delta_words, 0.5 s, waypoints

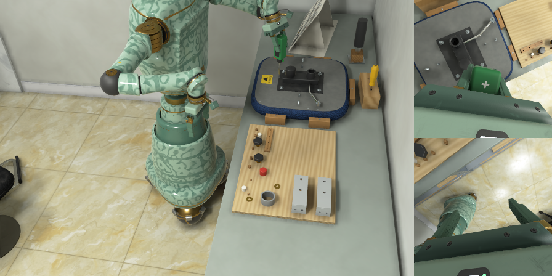R -101 1165 1405, -1 100 1, -45 0 -89, 110. L 263 1101 1834, 28 91 -31, -74 0 -67, 42. Base. Camera 1367, -4 66 75, 100 6 0

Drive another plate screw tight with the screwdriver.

R away 1 tipaway 0 L right 35 down 8 away 100 cw 2 close 40 B500500500
